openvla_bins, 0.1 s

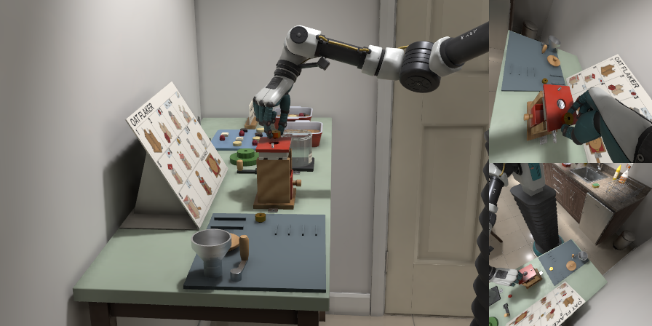R 78 -79 1608, 4 95 32, -71 24 -66, 10, tips 15 30 124, 15 67 125, 6 43 74, -10 41 65, -22 39 60. Base. Camera 609, -4 -95 -32

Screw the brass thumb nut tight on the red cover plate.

128 128 128 128 130 129 20 128 129 128 128 128 128 128 128 128 128 128 128 128 128 128 128 128 128
